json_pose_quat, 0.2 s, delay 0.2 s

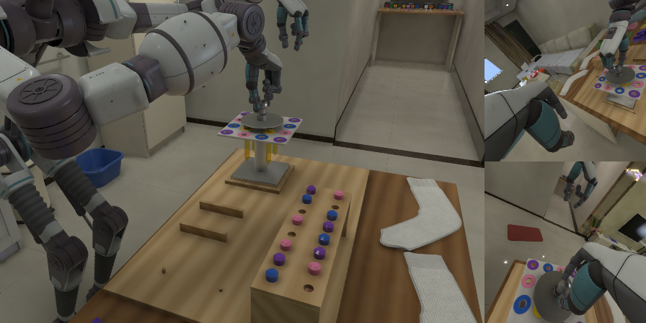R 705 171 242, -1 -1 -100, 28 96 -1, 19, tips 17 30 153, 27 82 155, 9 55 87. L 672 483 347, 1 0 -100, -91 42 -1, 17, tips 22 -32 153, 23 -85 155, 9 -54 93. Base. Camera 1095 -751 571, -39 80 -45, 90 44 -1
{"right": {"position": [0.705, 0.171, 0.242], "rotation": [0.007, -0.142, -0.990, 0.004], "gripper": 0.019, "thumb": [0.017, 0.030, 0.153], "index": [0.027, 0.082, 0.155], "middle": [0.009, 0.055, 0.087]}, "left": {"position": [0.672, 0.483, 0.347], "rotation": [0.003, -0.538, 0.843, -0.002], "gripper": 0.017, "thumb": [0.022, -0.032, 0.153], "index": [0.023, -0.085, 0.155], "middle": [0.009, -0.054, 0.093]}, "base": [0.000, 0.000, 0.000]}

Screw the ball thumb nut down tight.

{"right": {"position": [0.706, 0.172, 0.242], "gripper": 0.000, "thumb": [0.006, 0.045, 0.153], "index": [0.040, 0.068, 0.154]}, "left": {"position": [0.672, 0.483, 0.346]}}
